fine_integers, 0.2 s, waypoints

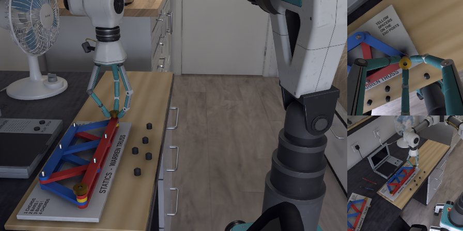R 485 -152 70, 0 0 -100, -96 -27 0, 22, tips 0 -17 199, 15 9 199, -15 9 199. Base. Camera 495 778 513, -16 -88 -44, -98 19 0
48487,-15211,7035,-25034,18918,9,2153,0,-1656,19927,1473,939,19905,-1474,939,19948,0,0,0

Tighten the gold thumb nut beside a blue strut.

48503,-15196,7010,-18075,25650,16,675,0,-530,19585,262,255,19466,-256,-298,19392,-2,4,1
